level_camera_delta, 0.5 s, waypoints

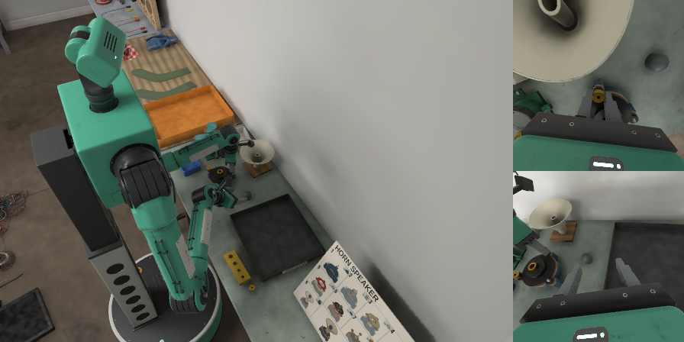R -76 1239 972, 56 64 53, 68 0 -73, 66. L -112 1309 1192, 0 100 0, -3 0 -100, 22. Base. Camera 2183, 0 75 67, 100 0 0

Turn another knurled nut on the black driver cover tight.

R500500501500500500500 L501500500500558499478 B500500500
